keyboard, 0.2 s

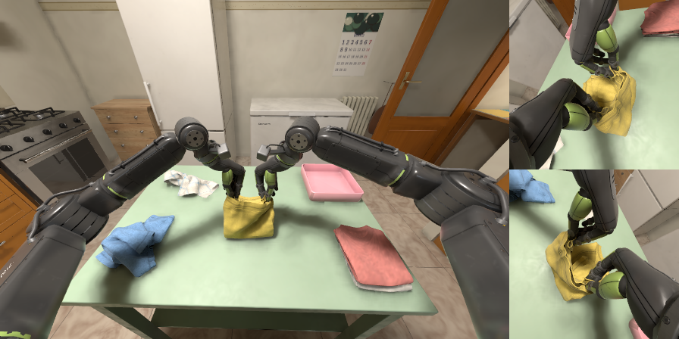R 37 367 371, 4 96 -26, -63 23 74, 0, tips 17 42 125, 22 55 126, 9 52 126, -13 47 122, -28 49 109. L -65 369 374, -2 96 -27, -71 -21 -67, 0, tips 15 -41 125, 21 -52 126, 3 -46 125, -13 -47 122, -28 -49 109. Base. Camera 1307, 0 58 81, 100 0 0

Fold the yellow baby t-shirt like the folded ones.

R> d1 f10 w18 k2 L> f9 w19 k2
